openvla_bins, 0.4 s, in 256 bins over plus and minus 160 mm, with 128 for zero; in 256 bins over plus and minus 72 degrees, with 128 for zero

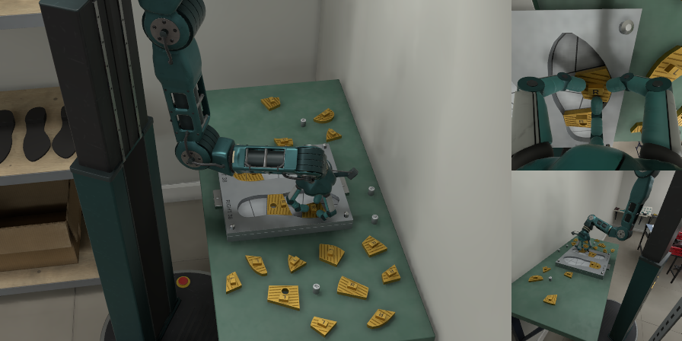R 146 101 1760, -1 72 69, -39 64 -67, 31, tips 0 -27 136, 21 12 136, -17 10 137. Base. Camera 1339, 0 -71 -70

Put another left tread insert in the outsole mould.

132 124 107 128 132 132 67 128 130 128 127 128 128 128 128 128 128 128 128
